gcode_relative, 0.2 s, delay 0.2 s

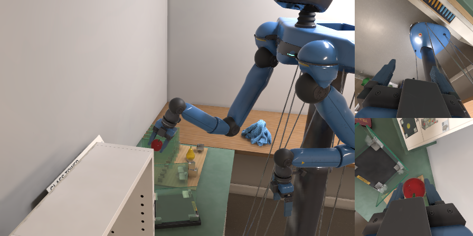R 604 -106 303, 40 -11 -91, 80 -44 41, 54. L 118 216 177, -12 0 -99, 0 -100 0, 94. Base. Camera 708 1297 1060, -13 -91 -40, -99 13 2

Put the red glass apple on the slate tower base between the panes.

T1 G91 G1 X-16.5 Y34.6 Z-34.0 A2.8 B2.8 C-0.1 S44.0
